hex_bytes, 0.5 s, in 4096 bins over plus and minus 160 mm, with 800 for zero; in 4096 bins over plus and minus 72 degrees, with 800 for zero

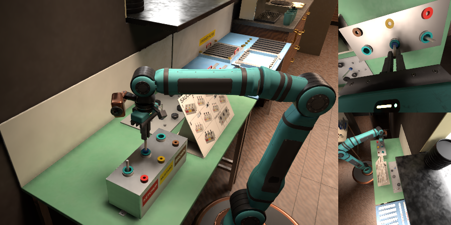R -70 645 835, 0 100 0, -49 0 -87, 9. Base. Camera 1666, 2 54 84, 100 -3 0

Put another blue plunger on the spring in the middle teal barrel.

8027F7873800800800FFF800800800
